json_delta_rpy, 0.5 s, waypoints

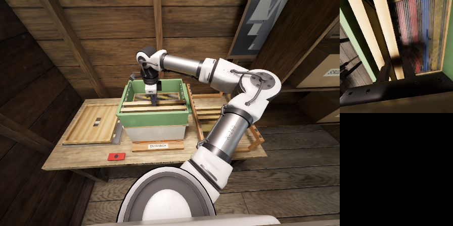R 686 55 326, 0 -1 -100, 100 0 0, 32. Base. Camera 248 -4 733, 65 -4 -76, -5 -100 0

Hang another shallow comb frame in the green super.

{"arm": {"position": {"x": -8.0, "y": -55.6, "z": 54.2}, "rotation": {"roll": -0.1, "pitch": 0.0, "yaw": 0.0}}, "base": {"forward": 0.0, "left": 0.1, "turn_left": 0.0}}
